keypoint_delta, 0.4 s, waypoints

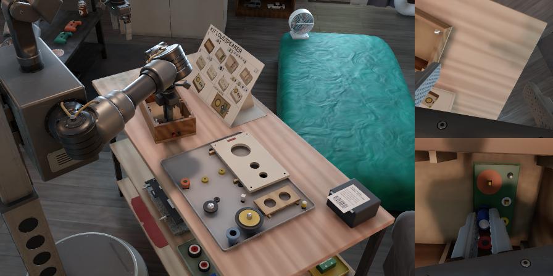R -151 1042 1386, 0 100 0, 59 -1 -81, 16. L -347 789 1635, 0 100 0, -58 0 81, 110. Base. Camera 1892, 0 64 77, 100 -1 0

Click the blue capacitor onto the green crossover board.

R500505499509500489491500513 L500500500 B500500500
